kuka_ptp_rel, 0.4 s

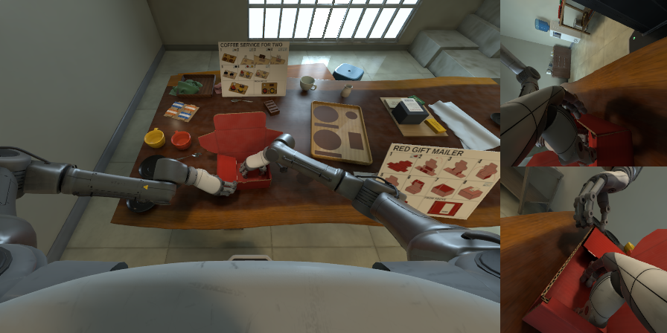R joints 34 26 -55 90 66 -58 -47, 549 -15 19, 7 2 -100, -9 100 1, 49, tips 14 20 134, 25 87 135, 6 85 135, -12 85 132. L joints 48 61 -99 119 30 -6 -41, 466 111 94, 56 -35 -75, 55 83 3, 65, tips 12 -10 134, 25 -91 135, 7 -91 135, -11 -92 131. Torso joints 822. Base. Head 0 57. Camera 121 2 757, 54 0 -84, 0 -100 0

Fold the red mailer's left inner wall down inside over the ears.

R: PTP_REL {A1 0.27, A2 0.76, A3 0.33, A4 2.33, A5 -0.35, A6 -1.09, A7 1.78}
R: GRIP(48.9)
R: SET_thumb({thumb_x -0.5, thumb_y -15.5, thumb_z 3.1})
R: SET_index({index_x 0.5, index_y 6.7, index_z 0.9})
R: SET_middle({middle_x 0.0, middle_y 1.2, middle_z 1.6})
L: PTP_REL {A1 -0.27, A2 0.10, A3 0.23, A4 0.18, A5 -0.20, A6 -0.17, A7 -0.04}
L: GRIP(48.8)
